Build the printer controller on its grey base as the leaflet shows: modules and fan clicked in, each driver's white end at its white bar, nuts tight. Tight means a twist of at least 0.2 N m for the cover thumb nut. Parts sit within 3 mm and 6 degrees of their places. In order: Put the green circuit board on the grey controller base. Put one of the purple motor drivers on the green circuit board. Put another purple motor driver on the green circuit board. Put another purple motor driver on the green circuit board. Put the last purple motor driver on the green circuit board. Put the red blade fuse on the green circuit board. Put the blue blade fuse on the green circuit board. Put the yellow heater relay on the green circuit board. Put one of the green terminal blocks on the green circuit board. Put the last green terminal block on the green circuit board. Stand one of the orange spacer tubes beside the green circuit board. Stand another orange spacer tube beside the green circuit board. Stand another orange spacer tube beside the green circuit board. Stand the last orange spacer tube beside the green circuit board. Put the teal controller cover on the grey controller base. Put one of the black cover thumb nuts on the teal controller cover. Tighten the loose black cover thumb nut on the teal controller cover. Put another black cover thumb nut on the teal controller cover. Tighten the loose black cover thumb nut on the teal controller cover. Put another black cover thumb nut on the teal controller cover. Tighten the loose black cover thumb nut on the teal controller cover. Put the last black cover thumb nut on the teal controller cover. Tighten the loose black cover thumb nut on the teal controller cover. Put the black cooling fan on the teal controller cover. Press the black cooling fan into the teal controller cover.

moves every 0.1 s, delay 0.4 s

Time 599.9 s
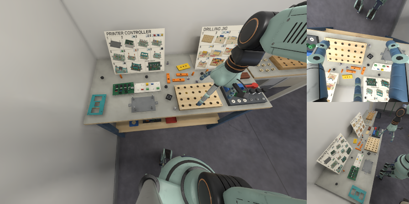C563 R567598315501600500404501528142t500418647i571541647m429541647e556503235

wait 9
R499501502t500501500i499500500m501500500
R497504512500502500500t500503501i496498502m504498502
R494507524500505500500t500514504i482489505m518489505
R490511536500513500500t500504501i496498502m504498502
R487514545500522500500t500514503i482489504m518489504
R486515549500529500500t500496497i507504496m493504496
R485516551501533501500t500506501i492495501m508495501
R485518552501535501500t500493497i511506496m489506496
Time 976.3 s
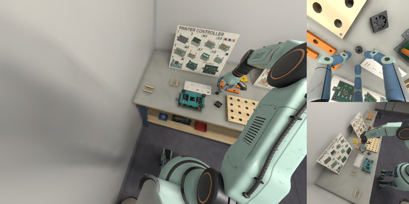C563 R625653356499600500401499515038t500473647i524513647m477514647e588543293

R499509496500493500500
R498517494501486500500
R498519495501489500500
R499516498500496499500
R500513500
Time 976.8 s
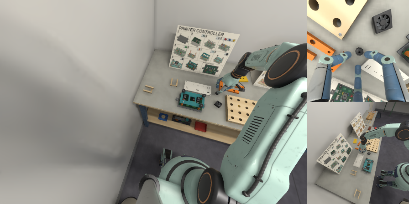C563 R625656357500600500401500513038t500473647i524513647m477514647e588545294

R500510501
R500505500
Rt500505500i495498500m504497500
Ri496498500
Rt500505500m505497500
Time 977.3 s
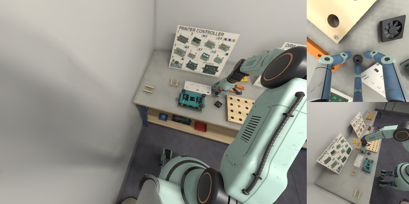C563 R624664355500600500400500500038t500473647i524513647m477514647e589547296

Rt500505500i496498500m505497500
Rt500505500i496498500m505497500
Rt500505500i496498500m505497500
Rt500505500i496498500m505497500
Rt500501499i499499499m502499499
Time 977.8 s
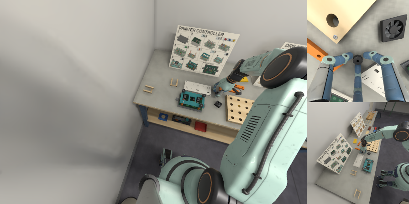C563 R624664355500600500400500500029t500478647i520511646m480511647e589548296

Rt500504498i495497498m506496497
Rt500507496i490495495m510494494
Rt500509496i489494495m511493494
hold
hold
R500497500
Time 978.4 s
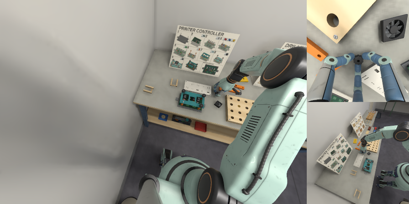C563 R624664355501600500400501500022t500482647i518510646m484509647e589548296

R500490500
R500479500
R499470499500499501500
R493461497500496501500
R485458495500492500500
R471465490500486500500
R457477485499480500500
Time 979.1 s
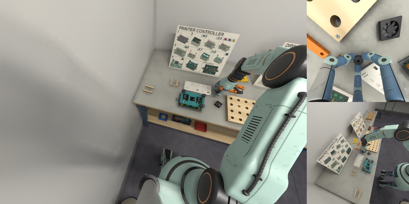C563 R624660355500600500400500500021t500483646i517510646m484509646e589545295

R450489483499476500500
R449497482499473500500
R449500482499471500500
R449500482500471501500
R447500482500470501500
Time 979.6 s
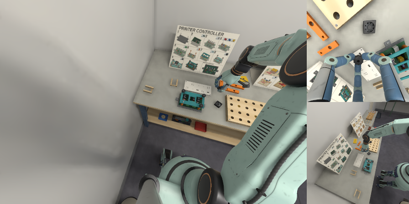C563 R612642351500600500402500479021t500483646i517510646m484509646e579531286

R448500482499470500500
R448500482499471500500
R449500482500474501500
R451501482500477501500
R458503484499482501500
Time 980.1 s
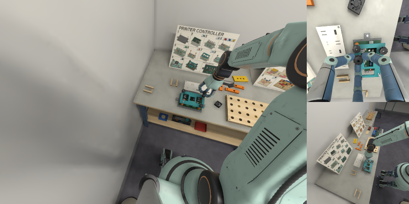C563 R583641341501600500427501432021t500483646i517510646m484509646e566521278

R471510490499487501500
R485515495500492501500
R495512499
R499505500500499500500
R500500500
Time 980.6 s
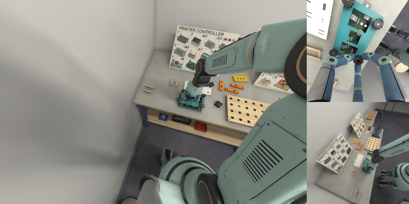C563 R557642332501600500465500406020t500483646i517510646m484509646e556516273

hold
R500500500500499501500
R501502502501495500500
R501503503501491499500
R500503501501492500500
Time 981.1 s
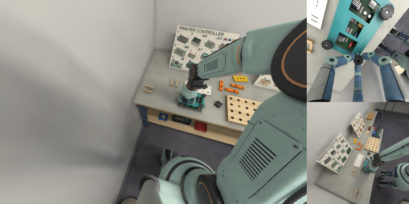C563 R553646331501600500473500404020t500483646i517510646m484509646e555517275

R499503500i490493495m511495495
R499502500
R499502500
R500502500
R500502500
